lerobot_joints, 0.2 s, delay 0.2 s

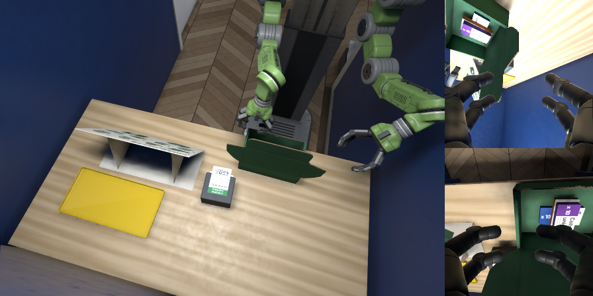R joints -10 -28 76 66 42 -133 -33, 484 -158 170, 17 -9 -98, 2 100 -8, 42, tips 18 -29 130, 18 29 130, -18 29 130, -18 -29 130. L joints 17 -7 67 66 91 -129 -97, 580 172 309, 41 -59 -70, 82 57 0, 69, tips 19 43 146, 18 -43 145, -18 -43 145, -18 43 145. Torso joints 752. Base. Camera 1037 -140 1101, -42 -10 -90, -27 96 2
{"right_j1.pos": -9.7, "right_j2.pos": -28.0, "right_j3.pos": 75.9, "right_j4.pos": 66.4, "right_j5.pos": 42.1, "right_j6.pos": -132.9, "right_j7.pos": -33.2, "right_grip.pos": 33, "right_thumb_x.pos": 18.4, "right_thumb_y.pos": -28.6, "right_thumb_z.pos": 130.5, "right_index_x.pos": 18.4, "right_index_y.pos": 28.9, "right_index_z.pos": 130.2, "right_middle_x.pos": -18.4, "right_middle_y.pos": 28.8, "right_middle_z.pos": 130.4, "right_ring_x.pos": -18.4, "right_ring_y.pos": -29.1, "right_ring_z.pos": 130.2, "left_j1.pos": 17.2, "left_j2.pos": -7.0, "left_j3.pos": 66.7, "left_j4.pos": 65.6, "left_j5.pos": 90.7, "left_j6.pos": -128.7, "left_j7.pos": -96.8, "left_grip.pos": 55, "left_thumb_x.pos": 18.6, "left_thumb_y.pos": 42.9, "left_thumb_z.pos": 145.6, "left_index_x.pos": 18.4, "left_index_y.pos": -42.6, "left_index_z.pos": 145.3, "left_middle_x.pos": -18.4, "left_middle_y.pos": -42.8, "left_middle_z.pos": 145.4, "left_ring_x.pos": -18.4, "left_ring_y.pos": 43.1, "left_ring_z.pos": 145.2, "t1.pos": 752.2, "forward.pos": 0.0, "left.pos": 0.0, "turn_left.pos": 0.0}

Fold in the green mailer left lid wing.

{"right_j1.pos": -9.8, "right_j2.pos": -27.7, "right_j3.pos": 76.2, "right_j4.pos": 66.5, "right_j5.pos": 42.9, "right_j6.pos": -134.1, "right_j7.pos": -32.4, "right_grip.pos": 33, "right_thumb_x.pos": 18.4, "right_thumb_y.pos": -28.6, "right_thumb_z.pos": 130.5, "right_index_x.pos": 18.4, "right_index_y.pos": 29.1, "right_index_z.pos": 130.3, "right_middle_x.pos": -18.4, "right_middle_y.pos": 29.1, "right_middle_z.pos": 130.5, "right_ring_x.pos": -18.4, "right_ring_y.pos": -29.3, "right_ring_z.pos": 130.3, "left_j1.pos": 17.2, "left_j2.pos": -6.6, "left_j3.pos": 66.7, "left_j4.pos": 65.9, "left_j5.pos": 91.5, "left_j6.pos": -129.7, "left_j7.pos": -95.6, "left_grip.pos": 55, "left_thumb_x.pos": 18.6, "left_thumb_y.pos": 43.0, "left_thumb_z.pos": 145.5, "left_index_x.pos": 18.4, "left_index_y.pos": -42.9, "left_index_z.pos": 145.3, "left_middle_x.pos": -18.4, "left_middle_y.pos": -42.6, "left_middle_z.pos": 145.4, "left_ring_x.pos": -18.4, "left_ring_y.pos": 43.0, "left_ring_z.pos": 145.8, "t1.pos": 721.1, "forward.pos": -0.1, "left.pos": 0.1, "turn_left.pos": 0.0}
